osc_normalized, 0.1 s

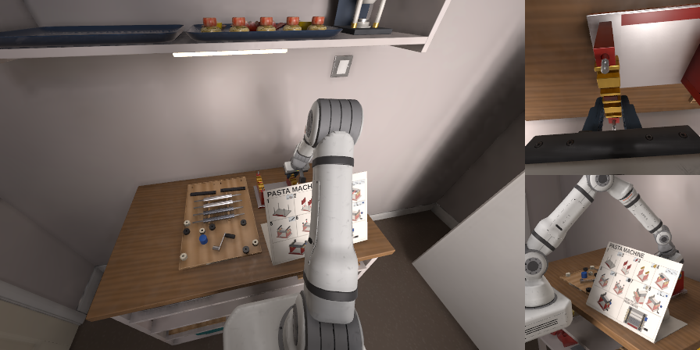R 682 -142 962, 40 1 -92, -2 100 0, 25. Base. Camera 6 135 1608, 73 -14 -67, -18 -98 0

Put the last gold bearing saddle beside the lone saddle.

[0.000, 0.000, 0.000, 0.000, 0.000, 0.000, 0.27, 0.000, 0.000, 0.000]
